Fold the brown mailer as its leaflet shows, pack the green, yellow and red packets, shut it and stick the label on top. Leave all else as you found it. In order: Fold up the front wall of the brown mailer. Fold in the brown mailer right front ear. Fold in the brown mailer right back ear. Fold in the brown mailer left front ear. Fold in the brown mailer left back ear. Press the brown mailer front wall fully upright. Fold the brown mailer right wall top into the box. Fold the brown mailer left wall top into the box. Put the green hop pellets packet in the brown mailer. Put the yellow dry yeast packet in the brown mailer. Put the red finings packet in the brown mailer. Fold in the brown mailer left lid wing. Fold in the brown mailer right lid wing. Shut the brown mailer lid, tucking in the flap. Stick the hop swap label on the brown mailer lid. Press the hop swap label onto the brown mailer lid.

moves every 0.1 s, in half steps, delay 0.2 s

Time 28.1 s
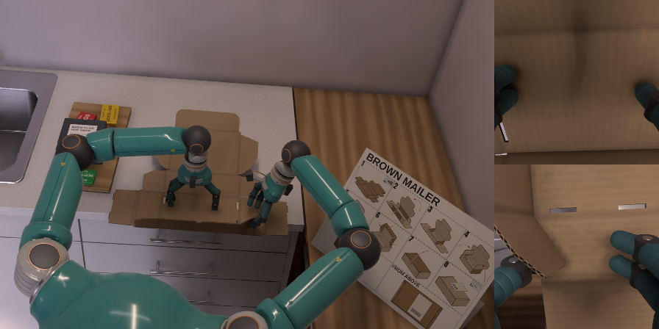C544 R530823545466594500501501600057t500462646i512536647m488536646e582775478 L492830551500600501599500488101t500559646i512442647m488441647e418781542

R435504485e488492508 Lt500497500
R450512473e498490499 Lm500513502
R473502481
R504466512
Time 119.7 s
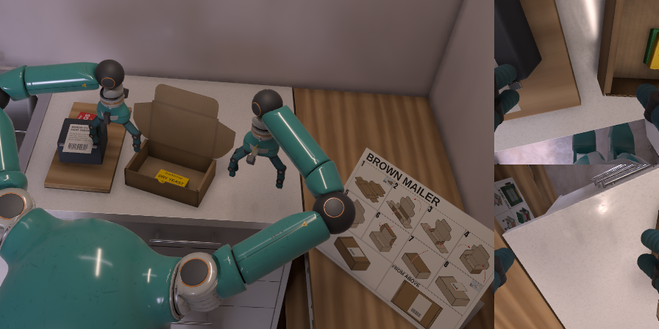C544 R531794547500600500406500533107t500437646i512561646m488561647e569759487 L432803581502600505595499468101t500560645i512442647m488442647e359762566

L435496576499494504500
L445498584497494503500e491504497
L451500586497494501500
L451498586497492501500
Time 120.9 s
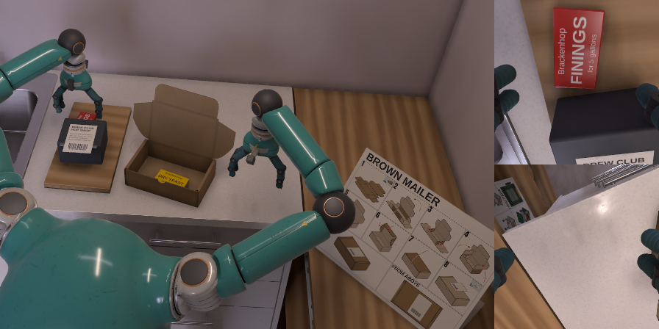C544 R531794547500600500406500533107t500437646i512561646m488561647e569759487 L405813620500600500598500479101t500560645i512442647m488442647e354770567

hold
L502506501t500488500i500508500m500508500
L501512503t500485500i500511500m500512500
L501514503499502502500i500511500m500512500
L503514503i500511500m500511500
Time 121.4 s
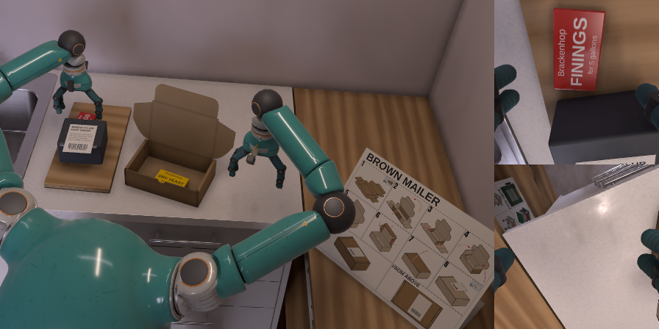C544 R531794547500600500406500533107t500437646i512561646m488561647e569759487 L405814620500600500598500479091t500554645i512446647m488446647e354771567

L503514503500502500500i500504500m500505500
L500514504t500497500i500505500m500504500
L499514504t500504500i500502500
L501514503500502500500t500499500i500506499m500506499
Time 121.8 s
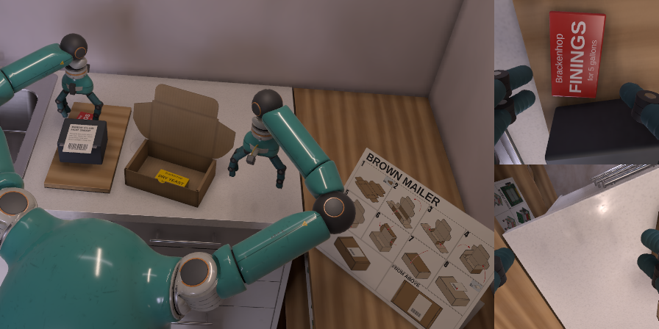C544 R531794547500600500406500533107t500437646i512561646m488561647e569759487 L405817621500600500598500478071t500545645i512457647m488457647e354772568

L501512503t500497500i500501500m500501500
L501514503t500495500i500502500m500502500
L501522503t500497500i500499500m500498500
L500528500m500499500e498500499
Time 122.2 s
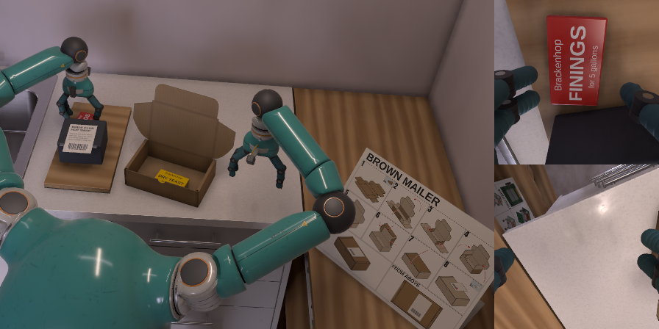C544 R531794547500600500406500533107t500437646i512561646m488561647e569759487 L405820622500600500597500477067t500544645i512460646m488460646e354773568

L500528500e498500499
L500520500e496504499
L500512500e499506502
hold
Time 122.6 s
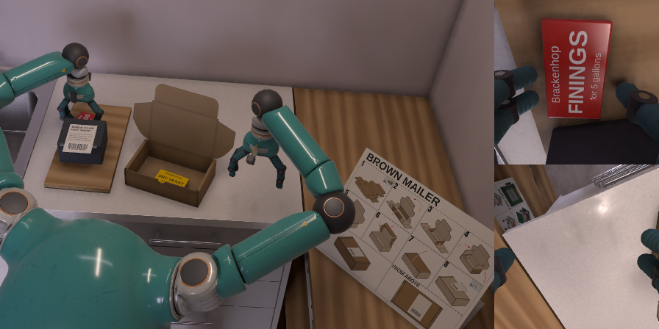C544 R531794547500600500406500533107t500437646i512561646m488561647e569759487 L405826622500600500597500477066t500542645i512459646m488459646e354774568

hold
L497506501500500500500
Lt500496500i500504500m500504500
L497502501t500488500i500512500m500512500
L499500502
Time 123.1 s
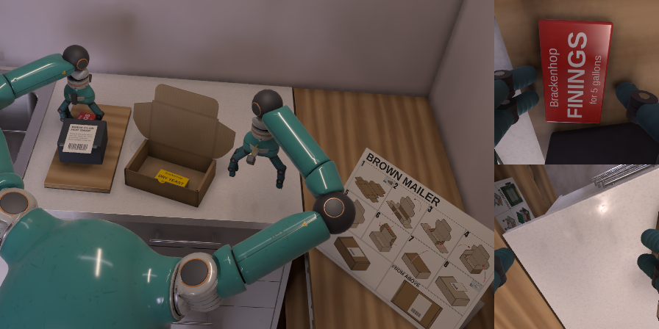C544 R531794546500600500406500533107t500437646i512561646m488561647e569759487 L405826622500600500597500477064t500542645i512460646m488460646e354774568

L500500500t500488500i500512500m500512500
Lt500495500i500503500m500503500
Lt500496499m500501500
Lt500492498i500504499m500504499
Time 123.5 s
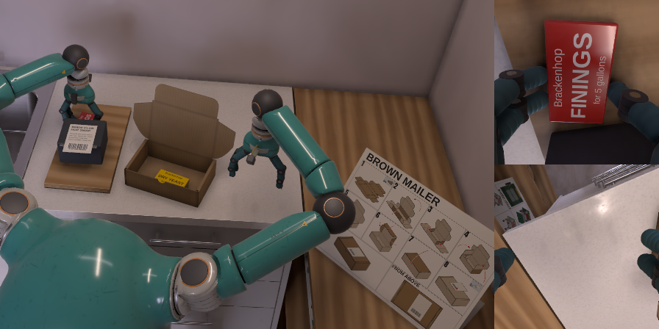C544 R531794547500600500406500533107t500437646i512561646m488561647e569759487 L406826622500600500597500477048t500534646i512468647m488469647e354774568

Lt500490497i500506498m500506498
hold
Lt500489498i500509499m500508499
Li500509499
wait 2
L500454500
L500408500
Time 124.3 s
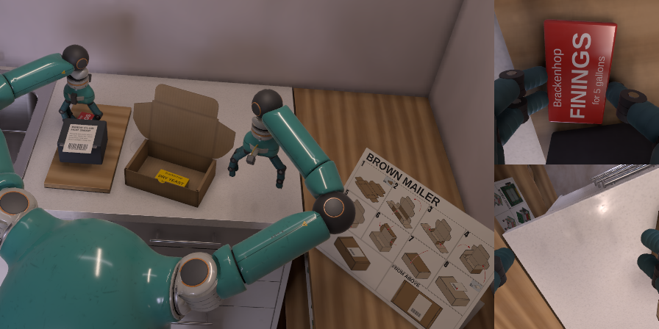C544 R531794547500600500406500533107t500437646i512561646m488561647e569759487 L405826622500600500597500477047t500533645i512469647m488469647e353774568

L503388499
L505400491
L523438462500502500500
L541478425503502499500
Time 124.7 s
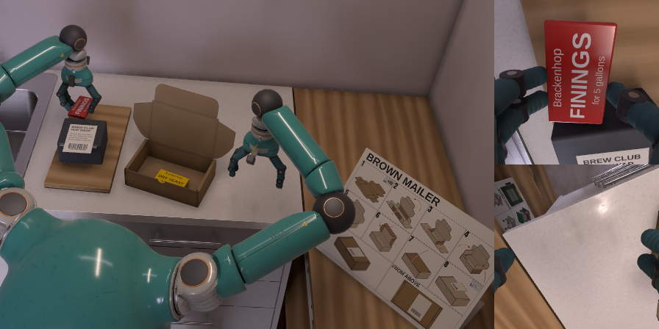C544 R531794547500600500406500533107t500437646i512561646m488561647e569759487 L406805621500600500597500477047t500533645i512469647m488469647e357767568

L549498407504502500500
L551500404503502499500e478488483
L553500404503502499500e488484487
L552500406501502498500
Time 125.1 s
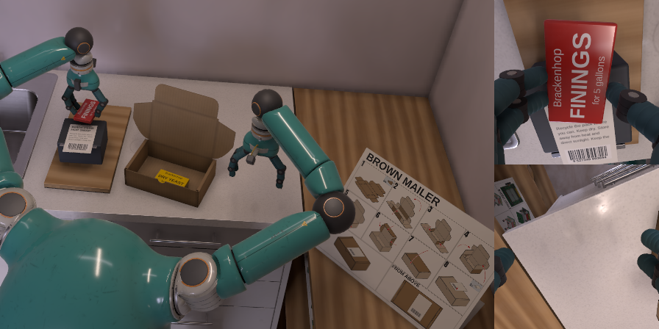C544 R531794547500600500406500533107t500437646i512561646m488561647e569759487 L415802603500600503597501475047t500533645i512469647m488469647e353765565

L558502413501502498500
L568504421501502498500
L583506437501502498500
L594508454
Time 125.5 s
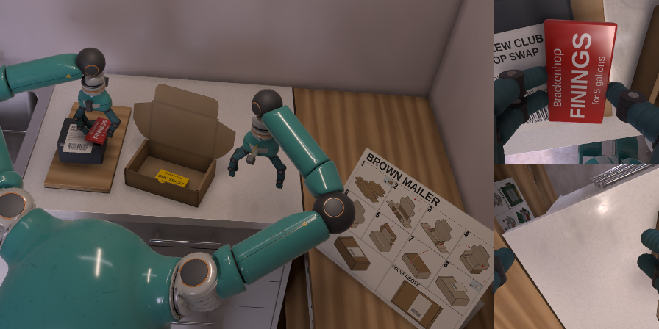C544 R531794547500600500406500533107t500437646i512561646m488561647e569759487 L428802584501600505597500474047t500533645i512469647m488469647e356762565

L601510465e586486526
L603510470
L602510472
L602512472
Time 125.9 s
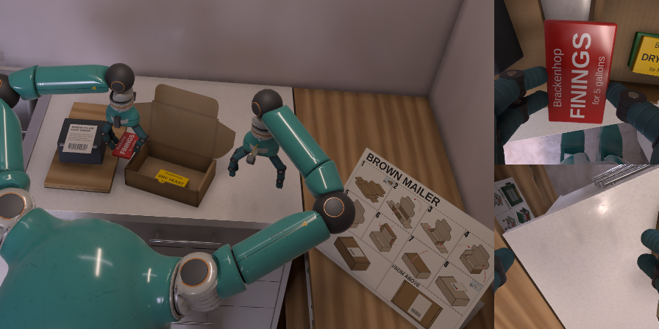C544 R531794547500600500406500533107t500437646i512561646m488561647e569758487 L449804575501600505596500473047t500533645i512469647m488469647e374760571

L599520475
L589534478e585506502
L561558486
L530574494
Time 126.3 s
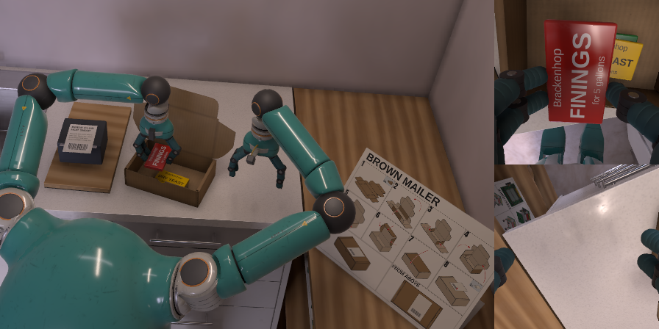C544 R531794547500600499406500533107t500437646i512561646m488561647e569759487 L470809569501600505596501473047t500533645i512469647m488469647e395760573

L511570500
L501552503
L499528502
hold
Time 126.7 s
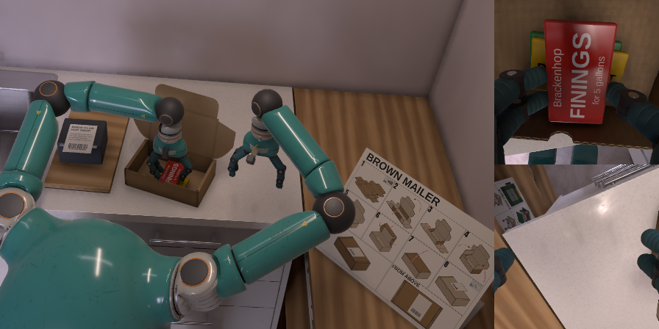C544 R531794547500600500406500533107t500437646i512561646m488561647e569759487 L475823568501600505596500474047t500533645i512469647m488469647e399767575

hold
hold
L500500504
L502496507
L503498510
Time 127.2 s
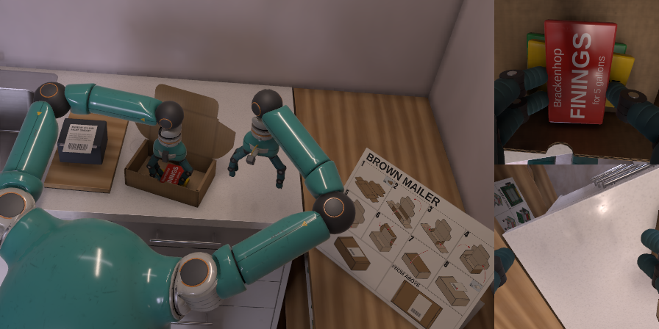C544 R531794547500600500406500533107t500437646i512561646m488561647e569759487 L475824569501600505596500474047t500533645i512469647m488469646e399767575

L502500511
L501502509
hold
hold
